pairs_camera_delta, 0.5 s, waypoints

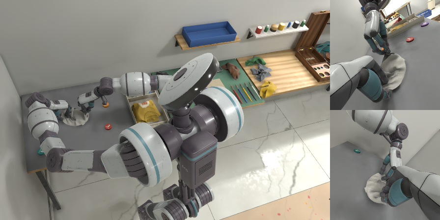R -498 2 1802, -20 61 77, -98 -9 -18, 0, tips 20 50 153, 31 59 154, 5 62 155. L -639 41 1806, -8 60 80, -74 50 -45, 22, tips 21 -35 154, 30 -76 155, 6 -78 155. Base. Camera 1531, 10 -61 -78

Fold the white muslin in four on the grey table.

R: position x=-1 y=+0 z=+0 rotation rx=+0.1 ry=+0.3 rz=-0.3 grip=+1 thumb thumb_x=+5 thumb_y=+32 thumb_z=-14 index index_x=-3 index_y=-20 index_z=-10 middle middle_x=+2 middle_y=-12 middle_z=-7 | L: position x=-3 y=+5 z=+3 rotation rx=+1.7 ry=+1.6 rz=-1.0 grip=-22 thumb thumb_x=+0 thumb_y=-11 thumb_z=-1 index index_x=+0 index_y=+12 index_z=+0 middle middle_x=+0 middle_y=+11 middle_z=+0 | base forward=+0 left=+1 turn_left=+0.0
